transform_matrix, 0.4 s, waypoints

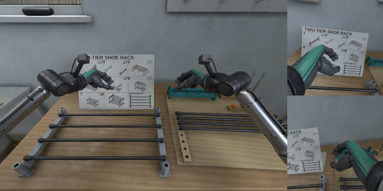R 622 -152 193, 36 62 -70, 92 -34 18, 26, tips 15 27 125, 24 67 126, 6 68 126, -10 41 65, -22 39 59. L 621 152 194, 35 -63 -70, -93 -33 -17, 25, tips 15 -27 125, 24 -67 125, 7 -67 125, -10 -40 66, -21 -39 59. Base. Head 0 27. Camera 166 2 472, 80 0 -60, 0 -100 0
right matrix: 0.127 0.924 0.361 0.622 0.706 -0.340 0.621 -0.152 0.697 0.176 -0.695 0.193; gripper: 0.026; thumb: 0.015 0.027 0.125; index: 0.024 0.067 0.126; middle: 0.006 0.068 0.126; ring: -0.010 0.041 0.065; little: -0.022 0.039 0.059
left matrix: 0.122 -0.928 0.352 0.621 -0.707 -0.330 -0.626 0.152 0.697 -0.173 -0.696 0.194; gripper: 0.025; thumb: 0.015 -0.027 0.125; index: 0.024 -0.067 0.125; middle: 0.007 -0.067 0.125; ring: -0.010 -0.040 0.066; little: -0.021 -0.039 0.059
base: 0.000 0.000 0.000
head: 0.001 0.471

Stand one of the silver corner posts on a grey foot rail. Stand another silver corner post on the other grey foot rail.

right matrix: 0.127 0.924 0.361 0.622 0.705 -0.340 0.623 -0.153 0.698 0.176 -0.694 0.193; thumb: 0.015 0.026 0.125; index: 0.024 0.068 0.126; little: -0.021 0.039 0.059
left matrix: 0.122 -0.928 0.352 0.621 -0.708 -0.330 -0.624 0.151 0.696 -0.173 -0.697 0.194; index: 0.024 -0.067 0.126; ring: -0.010 -0.040 0.065
base: -0.003 -0.107 -0.001
